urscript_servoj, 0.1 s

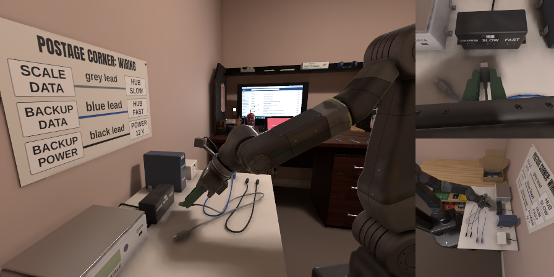R joints 6 13 105 -16 22 23, 547 -135 51, 65 -17 -74, -26 -96 -1, 15. Torso joints 180. Camera 551 382 334, -11 -97 -21, -99 12 -2
servoj([0.0986, 0.2219, 1.8266, -0.2866, 0.3813, 0.3974])
rq_move(220)
set_torso([0.180])

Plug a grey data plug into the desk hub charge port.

servoj([0.1035, 0.2724, 1.8456, -0.4767, 0.3300, 0.6427])
rq_move(255)
